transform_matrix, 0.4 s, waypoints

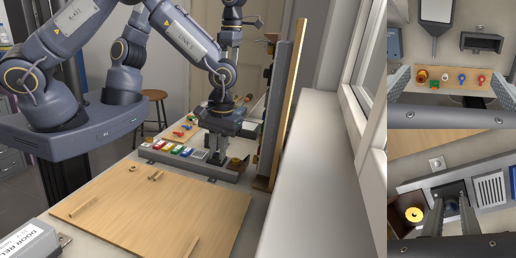R 529 -15 809, 0 0 -100, -98 19 0, 21. L 461 245 1003, 0 0 -100, 0 -100 0, 110. Base. Camera 720 -601 1149, -38 83 -40, 90 43 3
right matrix: -0.188 -0.982 -0.002 0.529 -0.982 0.188 0.002 -0.015 -0.002 0.002 -1.000 0.809; gripper: 0.021
left matrix: 1.000 0.000 -0.002 0.461 0.000 -1.000 0.000 0.245 -0.002 0.000 -1.000 1.003; gripper: 0.110
base: 0.000 0.000 0.000

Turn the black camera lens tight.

right matrix: -0.107 -0.994 -0.003 0.528 -0.994 0.107 0.003 -0.016 -0.002 0.003 -1.000 0.808; gripper: 0.036
